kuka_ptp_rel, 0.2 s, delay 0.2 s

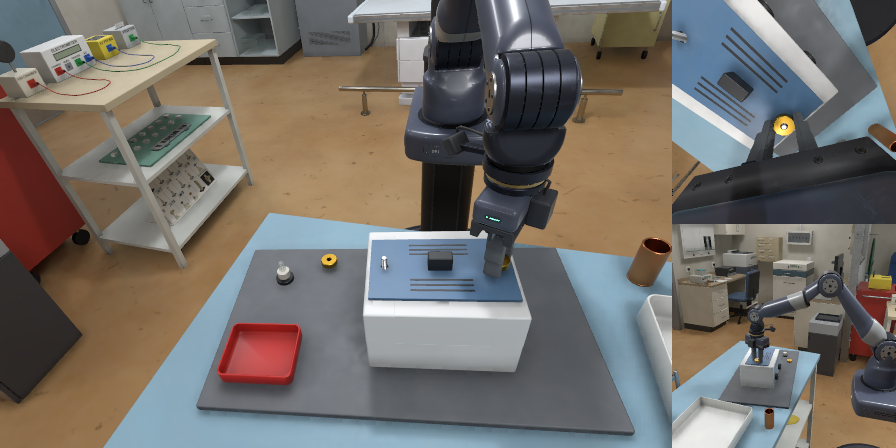R joints -7 49 61 0 70 120, 619 67 953, 0 0 -100, -92 39 0, 29. Torso joints 507. Base. Camera 1026 -6 1345, -73 -25 -63, -23 97 -12

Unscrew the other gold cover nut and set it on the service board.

PTP_REL {A1 0.00, A2 -0.09, A3 -0.04, A4 0.00, A5 0.11, A6 -23.75}
GRIP(18.9)
